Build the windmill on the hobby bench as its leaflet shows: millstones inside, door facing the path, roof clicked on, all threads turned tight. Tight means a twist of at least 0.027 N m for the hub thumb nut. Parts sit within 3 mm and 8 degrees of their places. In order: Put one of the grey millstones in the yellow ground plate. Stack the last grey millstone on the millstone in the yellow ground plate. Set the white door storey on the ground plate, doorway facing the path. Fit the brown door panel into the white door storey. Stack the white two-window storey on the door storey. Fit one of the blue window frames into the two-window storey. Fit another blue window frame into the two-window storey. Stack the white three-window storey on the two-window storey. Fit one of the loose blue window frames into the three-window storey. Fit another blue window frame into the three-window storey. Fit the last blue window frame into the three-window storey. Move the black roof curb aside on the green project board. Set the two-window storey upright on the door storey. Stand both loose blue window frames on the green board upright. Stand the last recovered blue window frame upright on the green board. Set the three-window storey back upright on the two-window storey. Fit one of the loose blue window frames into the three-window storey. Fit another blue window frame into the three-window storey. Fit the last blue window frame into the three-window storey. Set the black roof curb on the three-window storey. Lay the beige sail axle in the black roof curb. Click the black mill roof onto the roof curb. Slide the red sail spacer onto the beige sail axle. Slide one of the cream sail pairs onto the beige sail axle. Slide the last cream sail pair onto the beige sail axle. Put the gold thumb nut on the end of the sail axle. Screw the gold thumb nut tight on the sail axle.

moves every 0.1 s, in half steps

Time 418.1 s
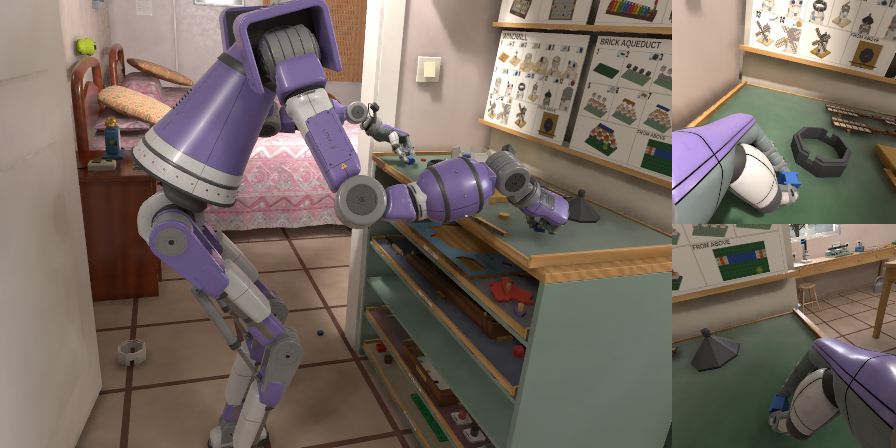C520 R620598531516572568597502475006t515531624i516560625m507544565r490543557e517579494 L565599673546568443421501438003t515466625i516441626m507455563r490457556e451572670

R499514494537496486500t501507498i501494498 L497514504469496479500
R499510496522498491500t500506499i500495499 L500510502482498487500e491508490
Rt500504499i500496499m500500501r500499501
R500500502r500499502 L500500500498500498500
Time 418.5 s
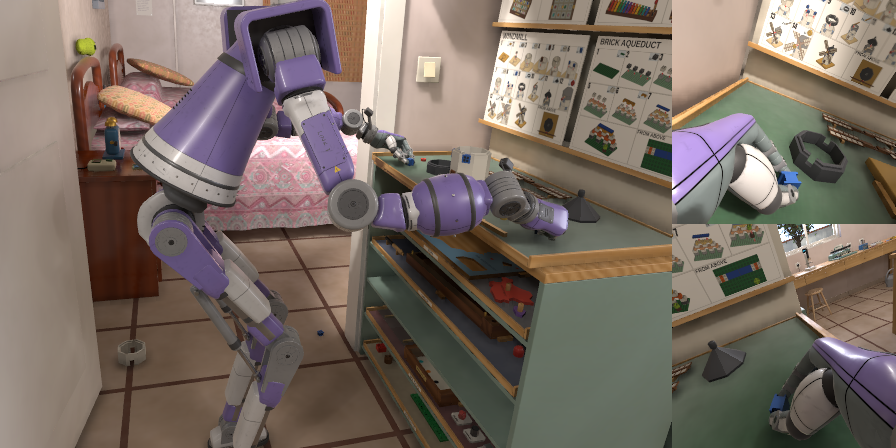C520 R620600531518562576597500477005t515532624i515561625m507544565r490542558e513581494 L565600673551558436422501437003t516466624i516441626m507455563r490457556e449574668

Ri501495499m500500502
hold
hold
R502502502491500503500 L500506500502500502500
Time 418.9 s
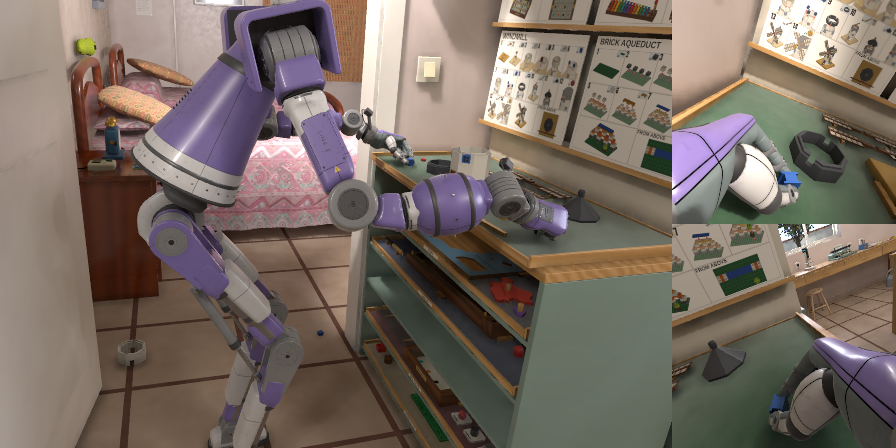C520 R620600531518562576597500476006t515531624i516560626m507544567r490542559e513581494 L565600673552557436422501437003t516466624i516441626m507455563r490457556e449574668

R504504503481500503500 L500510500501500504500
R502506502 L502512500
R500508500494500501500 L502510500
hold
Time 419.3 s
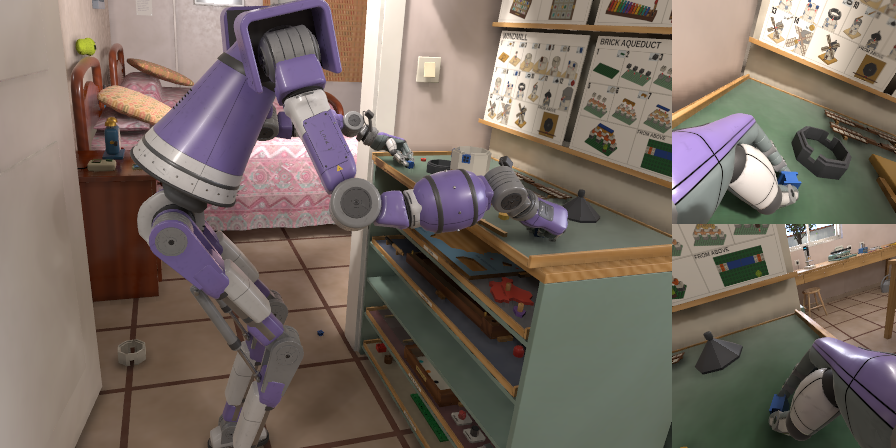C520 R620601531517569571597500477006t515531624i516560626m507544567r490542559e514581494 L565602673551558437422500437003t516466624i516441626m507455563r490457556e450574668

hold
hold
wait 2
R500500498
hold
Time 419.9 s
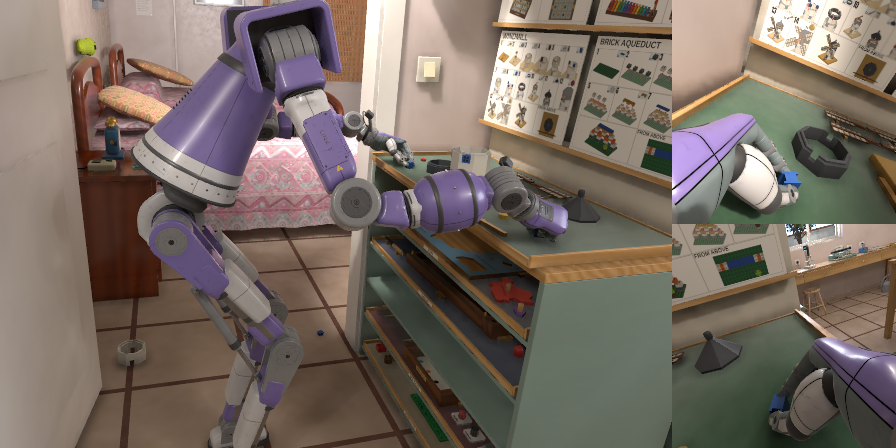C520 R620601531517569571597500477006t515531624i516560626m507544567r490542559e514581494 L565602673551558437422500437003t516466624i516441626m507455563r490457556e450574668

hold
hold
Rt500502499i500498499 Lt501495499i500506498
Rt500501500i500499500 Lt501500500i500501500
Rt500499500i500501500 Lt500501500i500499500
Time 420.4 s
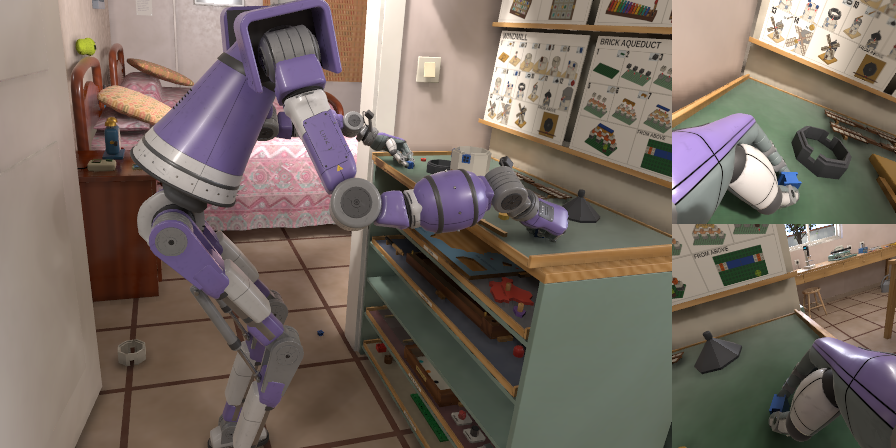C520 R620601531517569571597500477006t515531624i516561626m507544567r490542559e514581494 L565602673551558437422500437004t516467625i516441626m507455563r490457556e450574668

Rt500498500i500502500 Lt500501500i500498500
Rt500498500i500502500 Lt500502500i500498500
R500496500t500497500i499503500 L500496500t500502500i500497500
R500476500t500492500i499509500m500500502r500499502 L498478500t499508500i499491500m500502503r500501504
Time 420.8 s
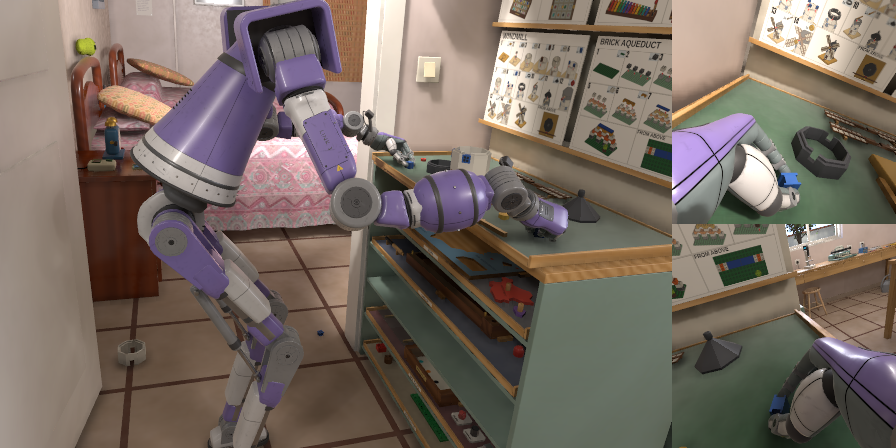C520 R620601531517569571597500477011t515528624i515564626m507544567r490542560e514581494 L565602673551558437422499437008t516470625i516438626m507455563r490457556e450574668

R500454500t500494500m500499504r500499504 L498456500t499506500i499493499m500503504r500501505
R498442500496498499500r500499505 L498444500t499504500m500501507r500501505
R492440501492492501500m500499504r500499504 L494444499r500501505
R467436503482480501500 L473448490504502503500m500499505r500501505
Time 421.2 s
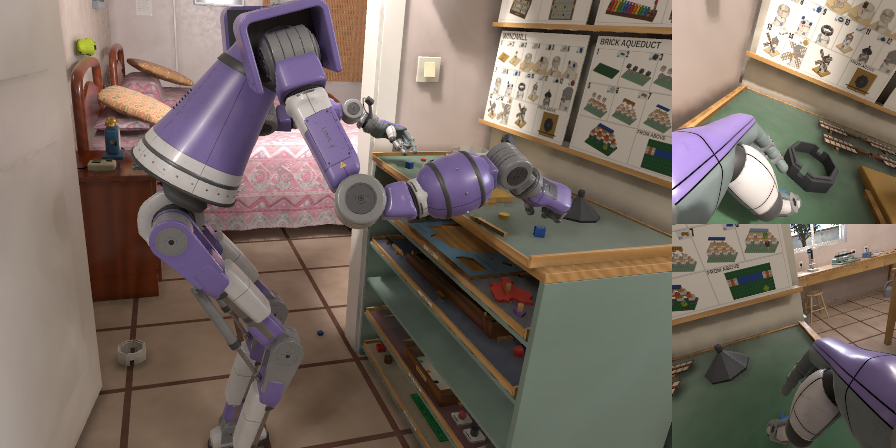C520 R619589531515572568598499480019t515523624i515571626m507543572r490540565e516578491 L564591673551559437422500437016t515475625i515431625m507457570r490459562e448571671

R438436506474470500500 L449456477509506508500m500499504r500501504
R412446506466464498500m499501502r500500501 L423470463516512513500m500500502
R398464505465462500500 L411488451522518516500m500500502
R392488506465462502500 L410506445527524519500
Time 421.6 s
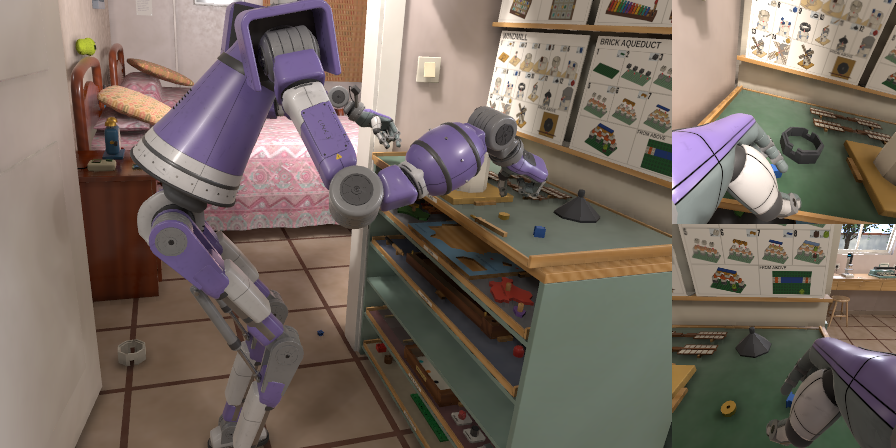C520 R600580531500586551600496505020t515523624i515572626m506543574r490540566e514573480 L547586665539571441417500444016t515475625i515431625m507457573r490459565e435564675

R391510508465464502500 L416524442531528521500r500500501
R393530509467464501500 L423542441533532522500
R397546507469466501500 L431556442535534522500
R406560507471470501500 L440570445537536522500
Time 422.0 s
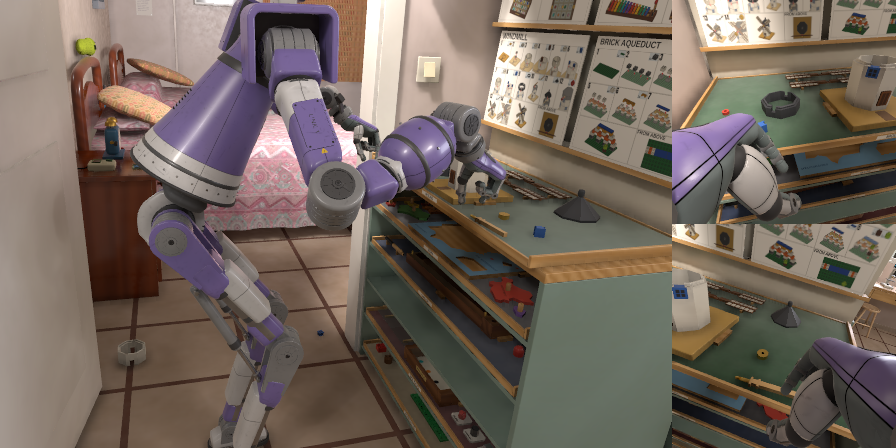C520 R578587532491595528596501529020t515523624i515572626m506543574r490540566e505570471 L531596653516588456407498464016t515475625i515431625m507457574r490459566e426557677

R412572508473470502500 L447582451537536522500
R422580507477474502500 L458590461535536520500
R426588506477476502500 L465598468536538518500
R436592506480478501500 L471602479536538516500
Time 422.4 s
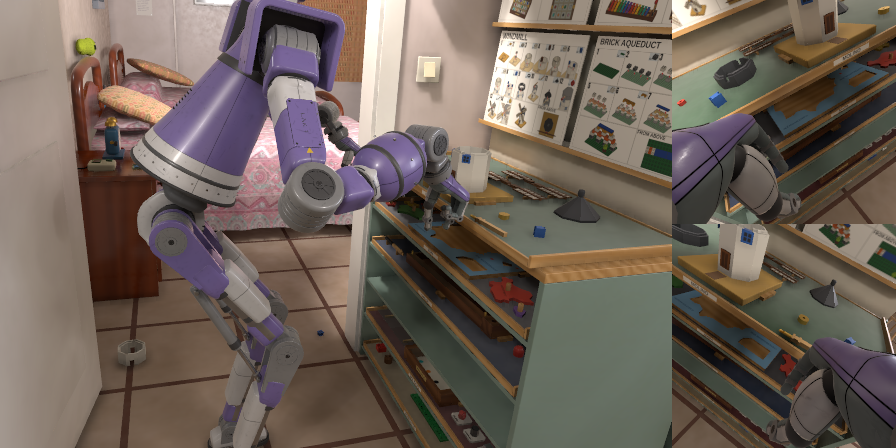C520 R562605533486599509589508545020t515523624i515572626m506543574r490540566e494570467 L521616646494598479401491489016t515475625i515431625m507457574r490459566e428558677

R442600505480478501500 L474606486534536516500
R455602505482480501500 L483600493528528513500
R463606504484482499500 L488596496523520510500
R473604504486486500500 L494582499513512506500
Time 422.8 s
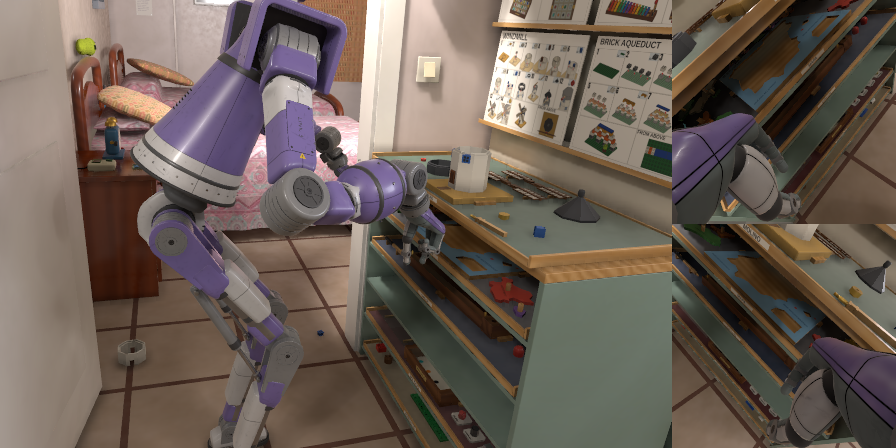C520 R553626533486599495582515556020t515523624i515572626m506543574r490540566e488572469 L518637646483599500402483505016t515475625i515431625m507457574r490459566e432567672

R481600503488488500500 L498564500
R493586503 L500538500
R498568502
R500538500
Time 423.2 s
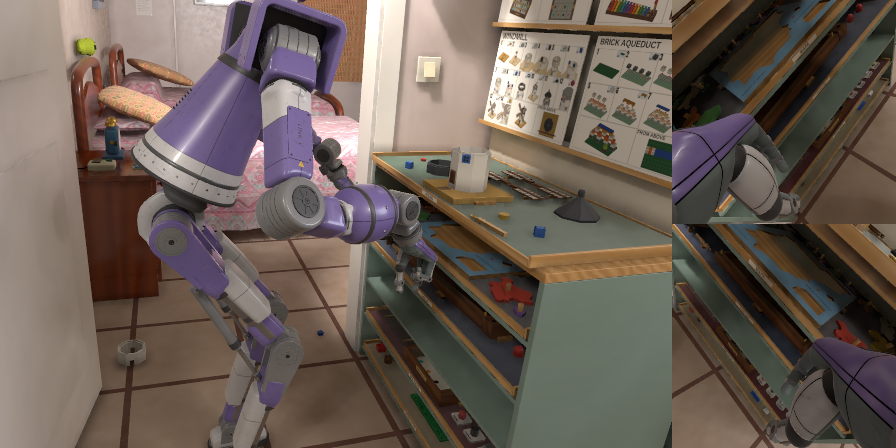C520 R551643534486599490579517558020t515523624i515572626m506543574r490540566e486577473 L517644646483599501402483506016t515475625i515431625m507457574r490459566e433570669

hold
hold
R500500500
R500502498500504500500 L500502502
R499514494501520496500 L495514503500496498500
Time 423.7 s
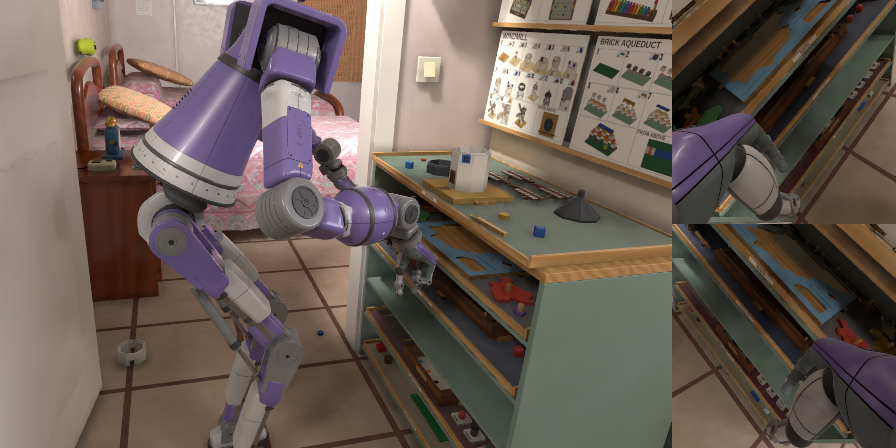C520 R551644534486599490580517558020t515523624i515572626m506543574r490540566e485578474 L517644646483599501402483506016t515475625i515431625m507457574r490459566e433570669

R498526489499540494500 L491526505501490496500
R494536485499554492500 L487540506501486494500
R497538483500560490500 L484548510501484494500
R497540483500562488500 L482554511501482494500
